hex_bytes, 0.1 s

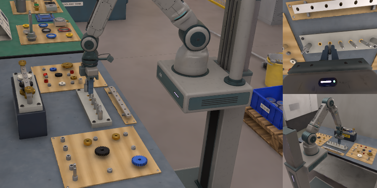R -183 807 1583, 0 100 0, 34 0 -94, 9. Base. Camera 870, 2 46 89, 100 -5 0

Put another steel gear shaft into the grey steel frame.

7F67FE834800800800FFF800800800
